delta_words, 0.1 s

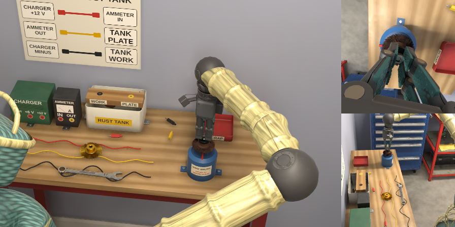R 141 1160 1338, 0 100 0, 24 0 97, 13. Camera 2111, 2 63 78, 100 -3 0

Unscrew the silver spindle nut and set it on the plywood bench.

R left 1 ccw 26 close 13
